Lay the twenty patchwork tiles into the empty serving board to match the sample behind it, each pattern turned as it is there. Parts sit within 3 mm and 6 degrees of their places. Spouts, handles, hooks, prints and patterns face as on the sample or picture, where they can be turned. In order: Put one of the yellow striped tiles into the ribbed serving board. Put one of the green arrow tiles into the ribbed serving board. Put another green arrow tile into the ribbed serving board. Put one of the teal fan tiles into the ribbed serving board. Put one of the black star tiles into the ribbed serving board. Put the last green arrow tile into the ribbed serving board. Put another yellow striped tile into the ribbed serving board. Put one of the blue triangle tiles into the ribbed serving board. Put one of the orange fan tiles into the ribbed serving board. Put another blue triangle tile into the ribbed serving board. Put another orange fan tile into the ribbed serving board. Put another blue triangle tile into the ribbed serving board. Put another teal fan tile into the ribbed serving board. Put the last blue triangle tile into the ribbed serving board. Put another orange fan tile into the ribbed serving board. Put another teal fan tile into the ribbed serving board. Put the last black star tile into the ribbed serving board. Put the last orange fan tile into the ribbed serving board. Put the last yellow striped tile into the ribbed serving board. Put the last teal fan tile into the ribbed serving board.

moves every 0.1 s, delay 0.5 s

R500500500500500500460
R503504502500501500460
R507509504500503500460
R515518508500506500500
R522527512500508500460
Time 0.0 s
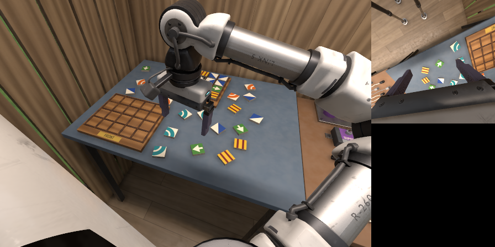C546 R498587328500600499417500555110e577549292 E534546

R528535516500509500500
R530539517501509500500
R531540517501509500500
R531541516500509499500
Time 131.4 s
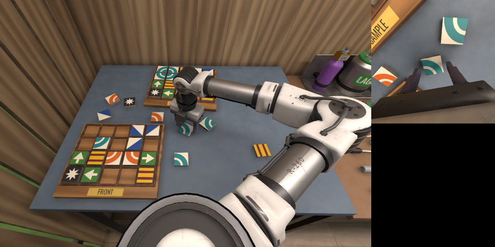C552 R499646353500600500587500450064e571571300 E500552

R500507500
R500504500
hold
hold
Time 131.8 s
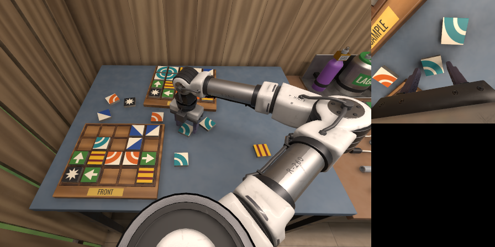C552 R499648354500600500587500450064e570571301 E500552

R500500500500501500460
R500500500500501500460
R500500500500500500460
hold
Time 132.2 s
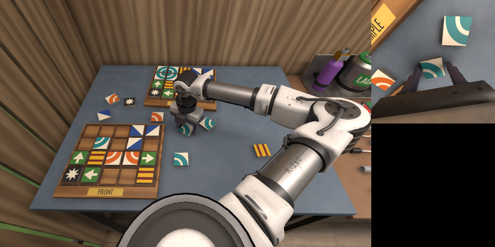C552 R499650354500600500587500450064e570572301 E500552

hold
R500500500500500500460
R500499500500500500490
R500492500500500500490
R499484500500500500490
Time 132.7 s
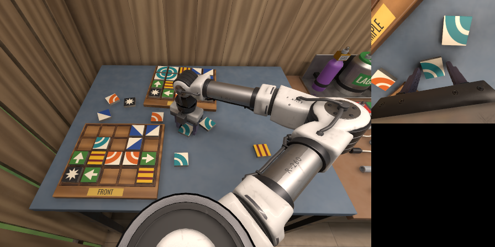C552 R499650354500600500587500450052e570572301 E500552

R493477499500498500500
R484476498500496500500
R472478499500493500500
R462483498500492500500
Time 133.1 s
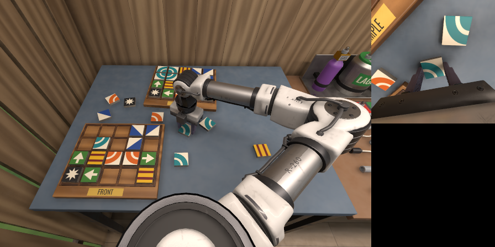C552 R499649353500600500587500450049e570572301 E500552

R451488498500491500500
R444492497500491500500
R441495497500491501500e461503534
R441498496500491501500e460506532
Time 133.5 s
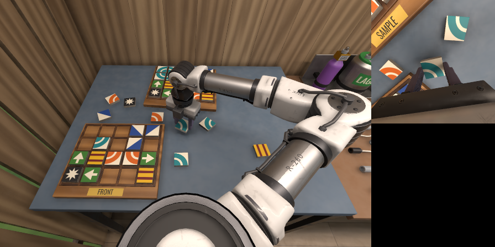C552 R493640353500600500589500454049e568567304 E500552

R441500496500491501500
R440500497501491500500
R440500497501491500500
R441500497500491500500
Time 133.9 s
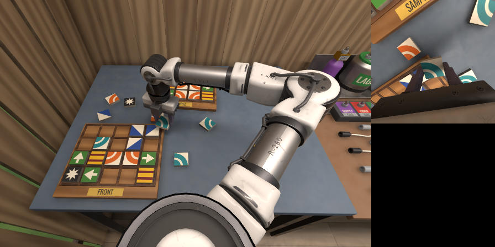C552 R473636352500600500594500466049e555566316 E500552

R445501497500491501500
R449503497500491501500
R458504497500492501500
R467506498500492500500
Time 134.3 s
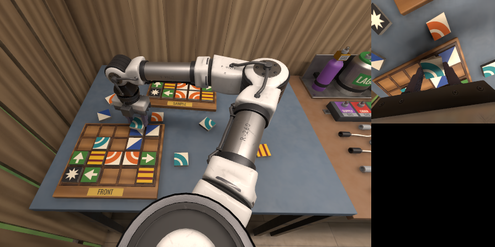C552 R452636351500600500597500477049e541567325 E500552

R479507499501493500500
R488507500501494500500
R495506500
R498505500
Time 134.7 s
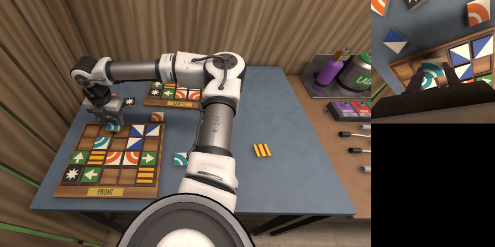C552 R430637350500600500599500489049e521568333 E500552

R500503500
hold
R500500500500499500500
hold
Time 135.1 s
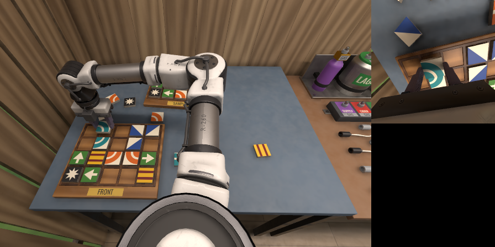C552 R422640349500600501600500498049e511570335 E500552

R500500500
hold
hold
R501503500500501500500
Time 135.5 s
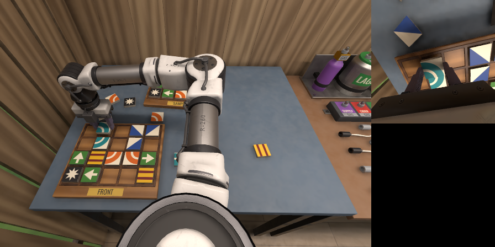C552 R422641349500600501600500499049e511570335 E500552

R501507501
R501509501
R500509500
R500508500
R500507500
hold
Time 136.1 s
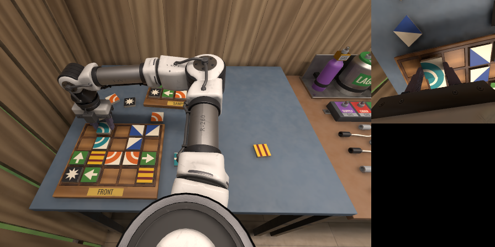C552 R422642349500600501600500498049e511571335 E500552

hold
R500502500500500500515
hold
hold
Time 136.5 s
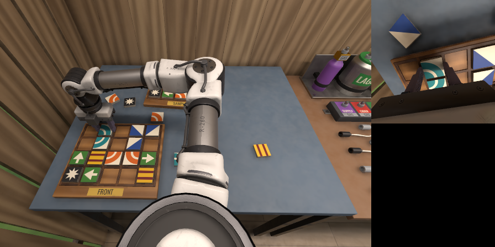C552 R422645349500600501600500498049e511573336 E500552

hold
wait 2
R500498500
R500494500
R499488501
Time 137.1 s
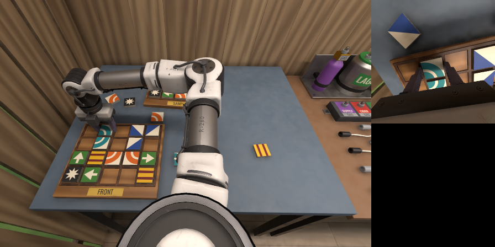C552 R422646349500600500600500498064e511573336 E500552

R497484505500496500500
R495483511500492500500
R492487519500488500500
R488493527500485500500
R485501534500484500500
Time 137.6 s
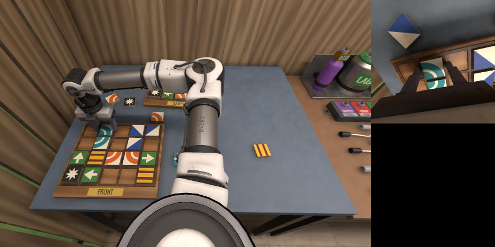C552 R422644349500600500600500498064e511572335 E500552

R484507536500484500500
R486513533500484500500
R488516528500484500500
R492516519501486500500
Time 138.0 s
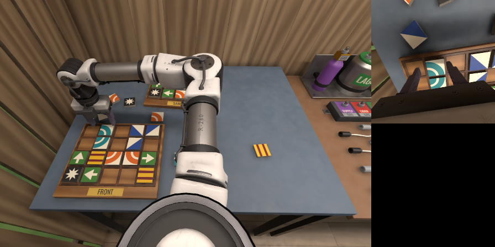C552 R420638355500600500599500510064e507570336 E500552

R495513512501489500500
R497507505501494500500
R499503502
hold
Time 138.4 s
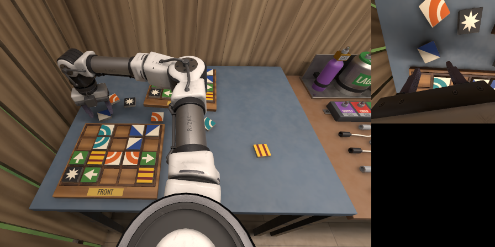C552 R414641367500600500595500530064e499573336 E500552

hold
hold
R500505500
R500509500500499500500
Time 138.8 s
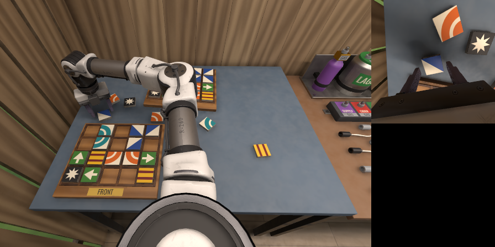C552 R412646373500600500590500544064e494576336 E500552

R500511500
R500508500
R500504500
hold
R500500500
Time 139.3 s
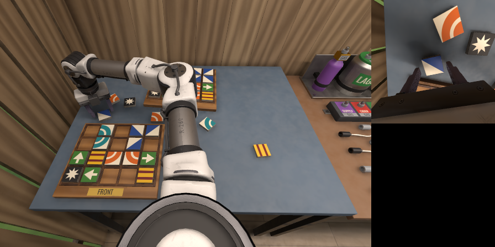C552 R412647373500600500590500544064e494577336 E500552

hold
hold
R500500500500500500460
R500500500500500500460
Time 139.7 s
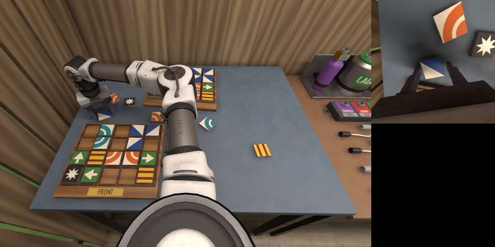C552 R412650373500600500589500545064e494578336 E500552

R500500500500500500460
hold
R500500500500500500460
R500500500500500500460
R500500500500500500490
R500500500500500500490
R500495500500500500490
R500487500
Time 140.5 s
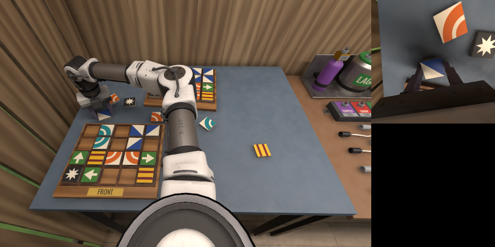C552 R412650373500600500589500545050e494578336 E500552

R503479497500502500500
R509475493500504500500
R518476487500506500500
R528479481499507500500
R537485474499509500500e546491496
R544490469499510500500e553494493
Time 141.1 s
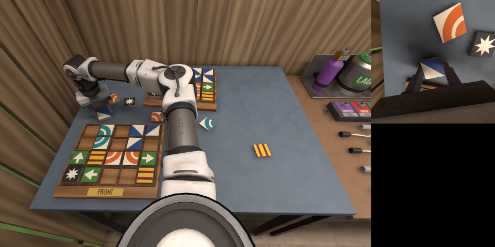C552 R412647373500600500589500545049e495576336 E500552

R548495466500510500500
R550497465500509500500
R550500464499509499500
R550501464499509499500
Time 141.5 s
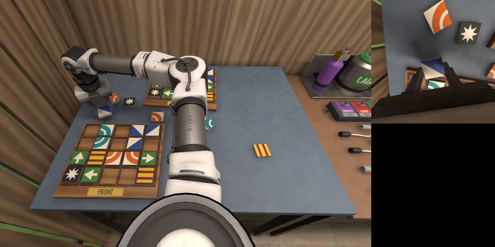C552 R420638367500600500593500537049e508571336 E500552

R549502465499510499500
R546503467499510500500
R540505472499510500500
R532507478499509500500
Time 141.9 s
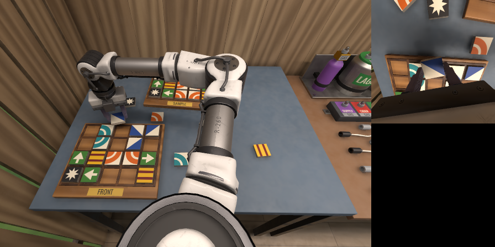C552 R437636355499600501597501526049e524569332 E500552

R523508484499508500500
R514508490500507500500
R507507495500505500500
R503506498
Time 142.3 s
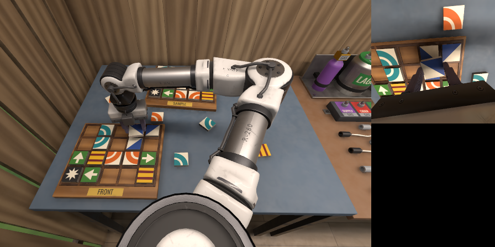C552 R458636340499600500599501511049e548566321 E500552

R501505500
hold
hold
hold
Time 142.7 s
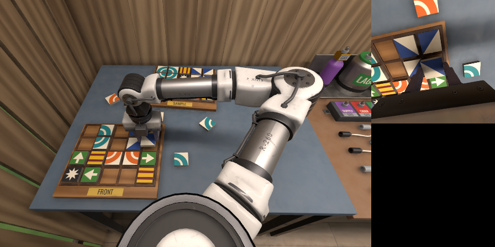C552 R466639334499600500600501500049e554567316 E500552

hold
hold
R501502500500501500500
R501505500
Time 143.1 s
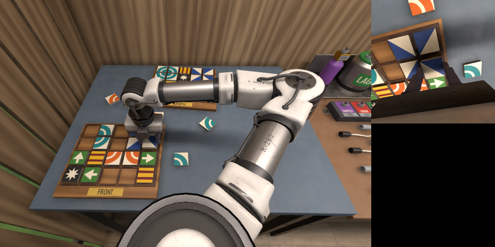C552 R467641333499600500600501499049e555568316 E500552

R501507500
R500508501
R500507501
R499506500
R499504500
R499505500
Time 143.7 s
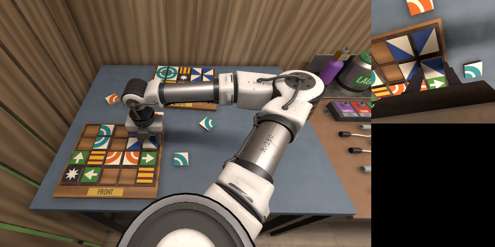C552 R467642333499600500600501498049e555568316 E500552

hold
R500502500500500500500
hold
hold
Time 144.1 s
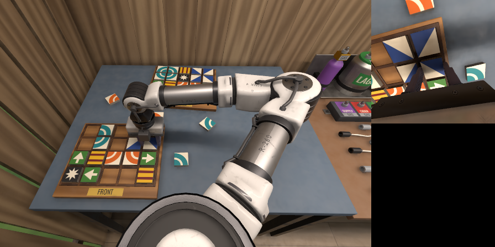C552 R467645334499600500600501498049e555569317 E500552

R500503500500500500510
R500503500500500500503
R500502500
R499499500
R499492500
R500483500
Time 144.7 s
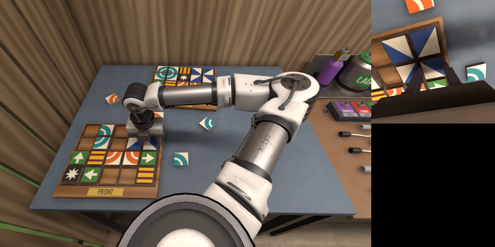C552 R467645334500600500600500498049e554570317 E500552

R500478503
R500482508
R501487517e498499501
R502491527
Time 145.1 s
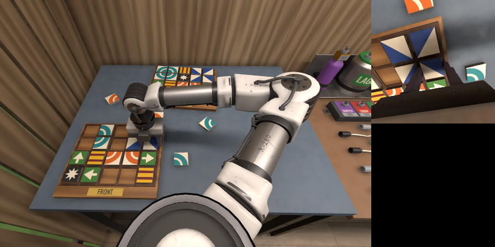C552 R467645333500600500600500498052e554570317 E500552

R502496536
R502502543
R502507546
R503511546
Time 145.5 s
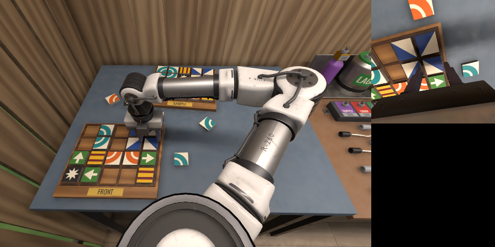C552 R467637337500600500600500498052e554566316 E500552

R502515541
R502517535501499500500
R502517526
R501514517
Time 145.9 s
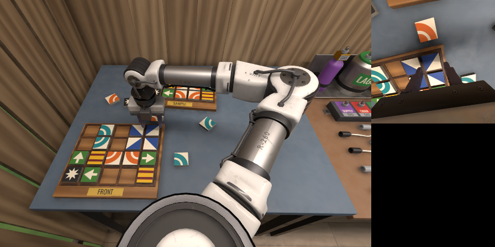C552 R468637353500600499600500498052e551567319 E500552

R500509509
R500504503
hold
R500501500
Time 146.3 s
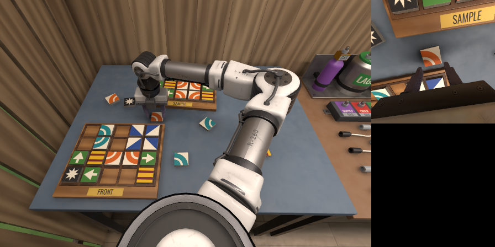C552 R469644367500600500600500499052e546572323 E500552

hold
R500500500
hold
hold
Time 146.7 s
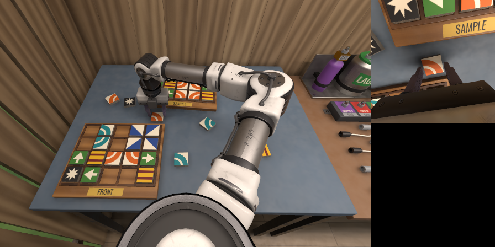C552 R469646369500600500600500499052e545573323 E500552

hold
R500504501500500500512
R499508501
R499509500
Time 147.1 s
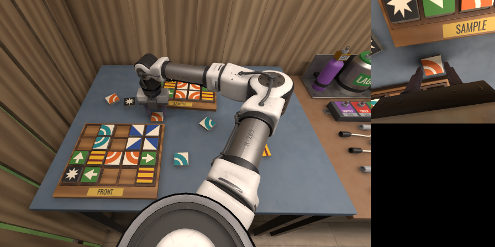C552 R469646370500600500600500499052e545573323 E500552

R500507500
R500504500
hold
hold
hold
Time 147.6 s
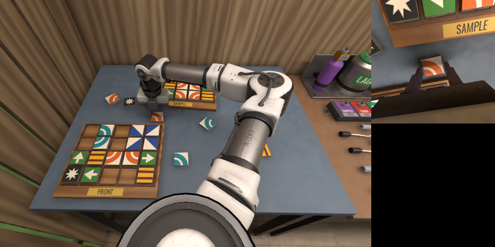C552 R469648370500600500600500499064e545574324 E500552

hold
hold
R500500500500500500460
R500500500500500500460
